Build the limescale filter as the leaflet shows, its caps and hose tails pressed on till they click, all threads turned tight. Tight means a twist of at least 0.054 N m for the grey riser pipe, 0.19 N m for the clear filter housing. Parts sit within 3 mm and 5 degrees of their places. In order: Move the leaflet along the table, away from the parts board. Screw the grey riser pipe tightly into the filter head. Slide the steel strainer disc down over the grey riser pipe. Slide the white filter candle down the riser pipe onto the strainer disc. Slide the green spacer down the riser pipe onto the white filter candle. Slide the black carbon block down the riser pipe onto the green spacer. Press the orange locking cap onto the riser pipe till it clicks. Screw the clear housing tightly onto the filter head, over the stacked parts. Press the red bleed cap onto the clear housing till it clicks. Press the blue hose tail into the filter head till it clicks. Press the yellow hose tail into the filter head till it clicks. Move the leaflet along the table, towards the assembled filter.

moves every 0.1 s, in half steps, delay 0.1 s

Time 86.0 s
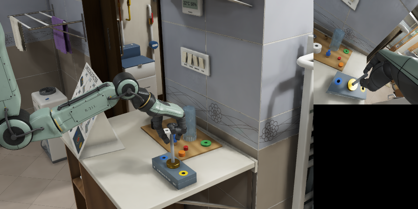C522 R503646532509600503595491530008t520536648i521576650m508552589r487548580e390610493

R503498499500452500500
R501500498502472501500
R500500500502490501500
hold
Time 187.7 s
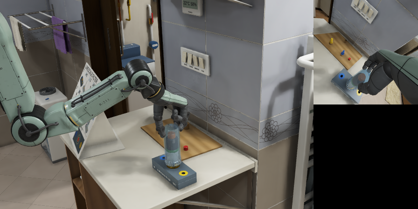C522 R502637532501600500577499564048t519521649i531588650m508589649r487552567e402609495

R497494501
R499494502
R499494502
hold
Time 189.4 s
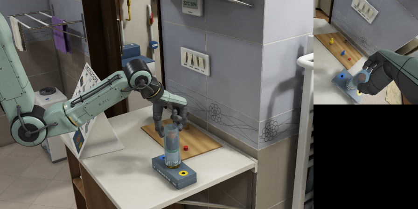C522 R502637532501600500577499564048t520521649i531588650m508589649r487552567e401609495

R506492499
R507494500
R507498500
hold
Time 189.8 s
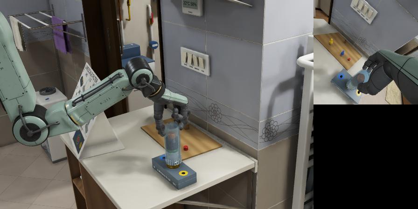C522 R503636532500600500577500564048t520521649i531588650m508589649r487552567e403609495

R503498499
hold
hold
R500504500
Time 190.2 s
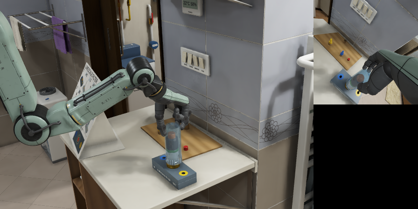C522 R503636532500600500577500564048t520521649i531588650m508589649r487552567e403609495

R500508500
R500510500
R500510500
hold
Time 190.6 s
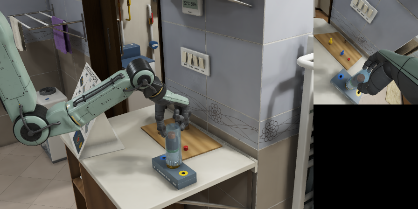C522 R503637532500600500577500564048t520521649i531588650m508589649r487552567e403609495

hold
R500502500
R500496500
R497494501
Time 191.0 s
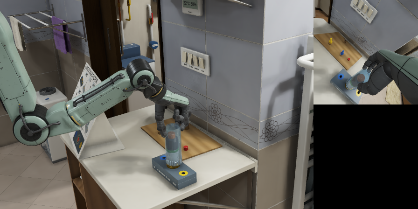C522 R503637532500600500577500564048t520521649i531588650m508589649r487552567e403609495

R494492501
hold
hold
hold
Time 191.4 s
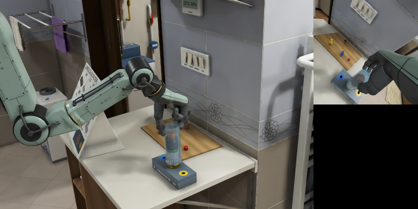C522 R502636532500600500577500564048t520521649i531588650m508589649r487552567e403609495

hold
hold
R499504502
R499508502
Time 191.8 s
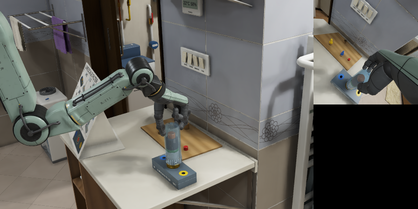C522 R503636532500600500577500564048t520521649i531588650m508589649r487552567e403609495

R500510500
R500510500
hold
hold
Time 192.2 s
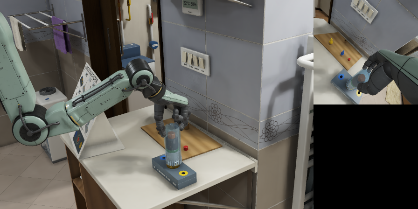C522 R503637532501600500577499564048t520521649i531588650m508589649r487552567e402609495

R498502499
R498496499
R501494496t500518497
R502492494
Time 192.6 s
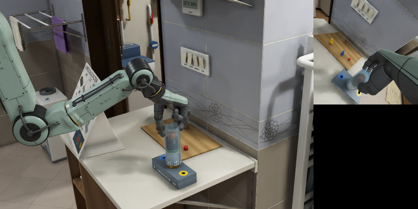C522 R502637532500600500577500564048t520521649i531588650m508589649r487552567e402609495

R503494495
R501498498
hold
hold
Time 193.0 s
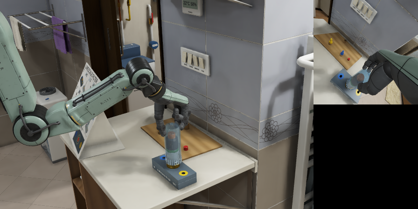C522 R503636531500600500577500564048t520521649i531588650m508589649r487552567e403609495

R500504500
R500508500
R500510500
R500510500
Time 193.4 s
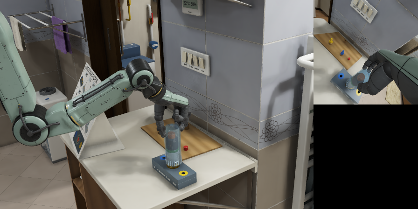C522 R503637531500600500577500564048t520521649i531588650m508589649r487552567e403609495

hold
hold
R500500500
R500494500
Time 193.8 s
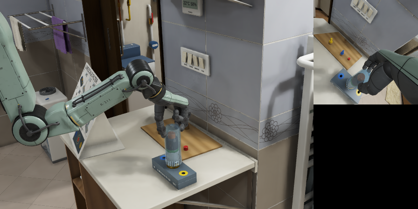C522 R503637531501600500577499564048t520521649i531588650m508589649r487552567e403609495

R502494504
R503492507
hold
hold
